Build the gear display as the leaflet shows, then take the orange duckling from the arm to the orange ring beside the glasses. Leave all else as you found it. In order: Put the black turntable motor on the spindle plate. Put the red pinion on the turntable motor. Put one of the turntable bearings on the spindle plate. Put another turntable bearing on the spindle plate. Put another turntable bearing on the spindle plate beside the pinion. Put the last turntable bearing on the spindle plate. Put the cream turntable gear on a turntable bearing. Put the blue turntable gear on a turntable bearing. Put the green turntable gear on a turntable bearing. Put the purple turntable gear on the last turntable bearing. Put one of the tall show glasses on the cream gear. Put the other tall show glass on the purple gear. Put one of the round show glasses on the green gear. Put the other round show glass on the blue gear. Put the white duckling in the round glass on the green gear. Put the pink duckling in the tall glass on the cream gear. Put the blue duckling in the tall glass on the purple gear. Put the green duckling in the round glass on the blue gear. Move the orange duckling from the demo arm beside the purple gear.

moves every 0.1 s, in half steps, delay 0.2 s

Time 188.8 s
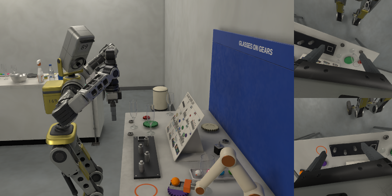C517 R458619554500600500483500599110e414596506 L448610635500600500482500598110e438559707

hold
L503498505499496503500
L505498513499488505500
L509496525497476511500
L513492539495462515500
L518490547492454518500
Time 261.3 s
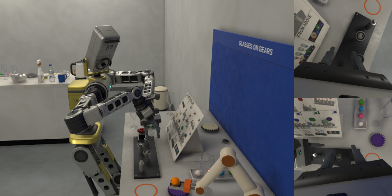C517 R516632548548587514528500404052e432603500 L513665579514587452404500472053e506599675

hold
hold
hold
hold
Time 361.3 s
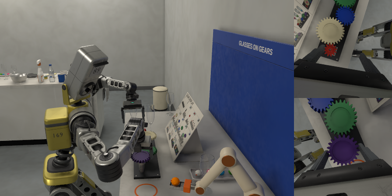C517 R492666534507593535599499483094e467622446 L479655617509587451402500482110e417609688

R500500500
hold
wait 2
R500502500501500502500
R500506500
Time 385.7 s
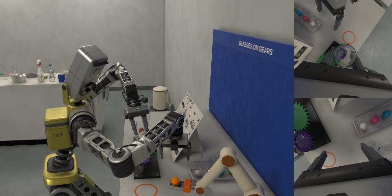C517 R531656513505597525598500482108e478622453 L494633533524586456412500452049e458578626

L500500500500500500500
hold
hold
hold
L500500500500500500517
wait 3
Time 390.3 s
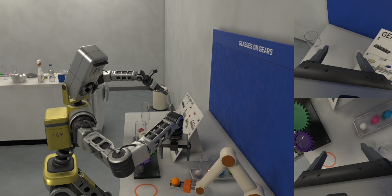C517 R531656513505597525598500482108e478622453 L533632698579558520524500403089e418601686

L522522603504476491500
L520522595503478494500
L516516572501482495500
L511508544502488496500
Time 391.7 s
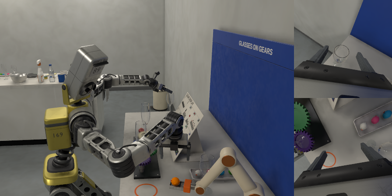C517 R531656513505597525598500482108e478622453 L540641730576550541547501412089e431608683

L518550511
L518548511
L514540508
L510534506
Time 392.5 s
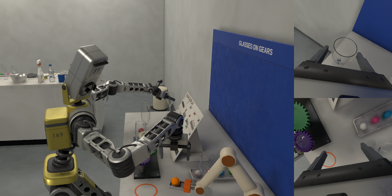C517 R531656513505597525598500482108e478622453 L546657733576550541547500412089e440619679

hold
hold
L500500500500500500497
hold
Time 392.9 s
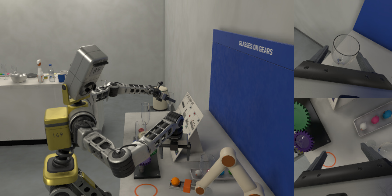C517 R531656513505597525598500482108e478622453 L546659733576550541547500412089e441620678

L500500500500500500497
hold
L500500500500500500497
hold
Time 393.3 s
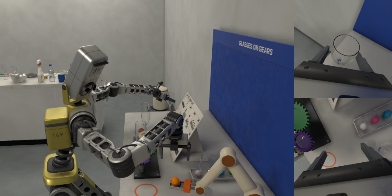C517 R531656513505597525598500482108e478622453 L546659733576550541547500412083e441620678

L500500500500498500497
hold
L500500500500500500497
hold
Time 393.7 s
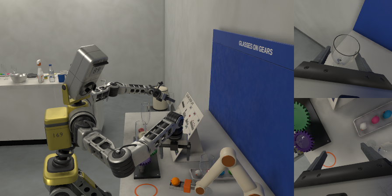C517 R531656513505597525598500482108e478622453 L546659733576550542548500412077e441620678

L498502501500500500497
L500500500
L500500500500500500497
hold
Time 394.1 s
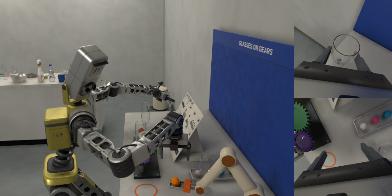C517 R531656513505597525598500482108e478622453 L546659733576550542548500412071e441620678

L500500500500500500497
hold
L500500500500500500497
hold
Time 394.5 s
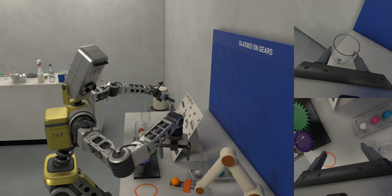C517 R531656513505597525598500482108e478622453 L546659733576550542548500412065e441620678

L500500500500500500497
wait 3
L499490498
R500500500501500502500 L496478493500502500500
L490464478500504500500
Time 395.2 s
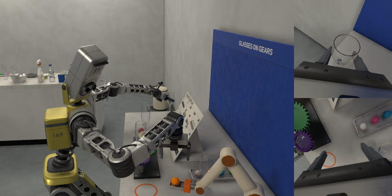C517 R531656513505597525598500482108e478622453 L546659733576550542548500412062e440620679

L485458458498506501500
L480458433500508500500e453448522
L479462415500510500500e449454520
L480464405500512500500e452466516
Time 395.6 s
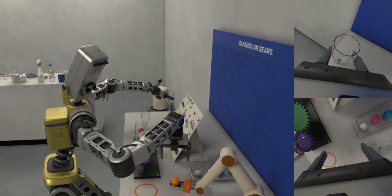C517 R531656513504597525598501482108e478622453 L544651726577550539545500411062e432611683

L481466403500514500500e459474512
L480466401500514500500e464480509
L480466401498512501500e469482506
L480466401498512501500e477484504
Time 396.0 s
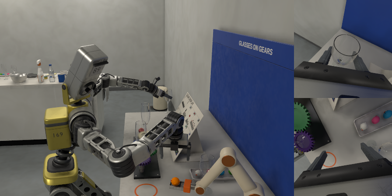C517 R531656513504597525598501482108e478622453 L539644706581550532537500407062e423605686

L480466401500514500500e485486502
L482466400500514500500e488486500
L484466399500514500500e494482497
L484466399500512500500e503482494
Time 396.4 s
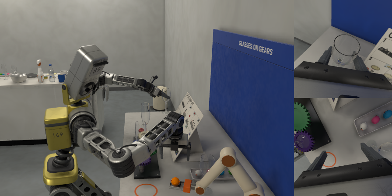C517 R531656513504597525598501482108e478622453 L535637684583550524528500404062e419601686

L484468399500512500500e507480492
L486470400500514500500e512476489
L486470400500514500500e514472485
L484470399498514501500
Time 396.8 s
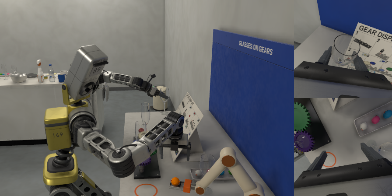C517 R531656513504597525598501482108e478622453 L531629662585550516518500402062e420597684

L485468401498512501500
L486470400500512500500
L486470400500514500500e528468472
L484472399500514500500e528464468
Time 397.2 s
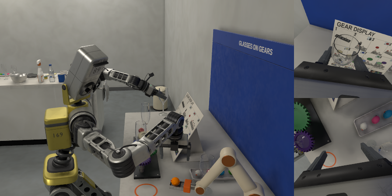C517 R531656513504597525598501482108e478622453 L528623640586550508509500400062e425591680

L484472399500512500500e530466464
L484476399500512500500e533468461
L483480397499514498500e533470458
L481488398499514498500e532472456
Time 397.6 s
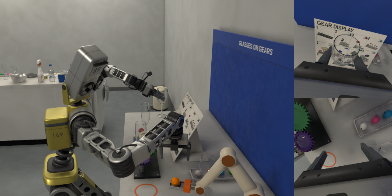C517 R531656513504597525598501482108e478622453 L524617617586550499499500400062e432583672

L476496398500514500500e535474452
L470502400500514500500e533478453
L465510403500514500500e532482452
L460520406500514500500e532488452
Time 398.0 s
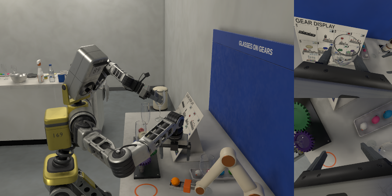C517 R531656513504597525598501482108e478622453 L520615595586550490489500401062e439577662

L457530409500514500500e534492451
L458542415500516500500e537500451
L460554422500516500500e539506452
L461558428500514500500e541514451
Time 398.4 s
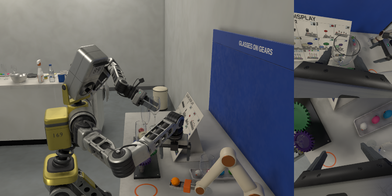C517 R531656513504597525598501482108e478622453 L511620574585550481478500402062e447576651

L466556437500514500500e539518452
L475544452500512500500e529516463
L483530470
L492516486500504500500
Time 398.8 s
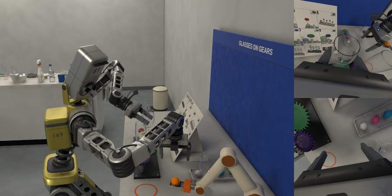C517 R531656513504597525598501482108e478622453 L503632559582550472468500405062e455579641

hold
hold
hold
hold
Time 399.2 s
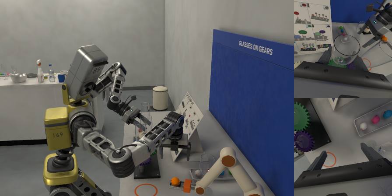C517 R531656513504597525598501482108e478622453 L502635556581550470466500406062e457580639

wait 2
L500500500
L501506502
L501510502
L503510501
L500510500
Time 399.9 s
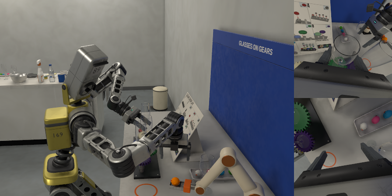C517 R531656513504597525598501482108e478622453 L502636557581550470466500406062e457581639

L500512500
L500512500
L500510500
L500508500
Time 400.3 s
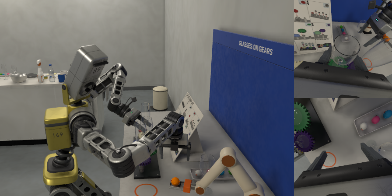C517 R531656513504597525598501482108e478622453 L502639557581550470466500406062e458582639

hold
hold
L500500500
hold
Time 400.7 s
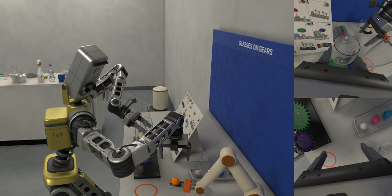C517 R531656513504597525598501482108e478622453 L502639557582549470466500406062e459583639

hold
hold
hold
hold
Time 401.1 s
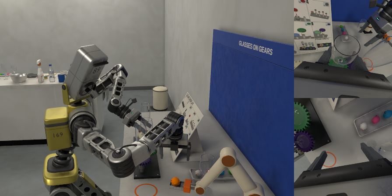C517 R531656513504597525598501482108e478622453 L502639557581550470466500406062e458583639

L500500500498498501517
hold
L499502498500500500500
hold
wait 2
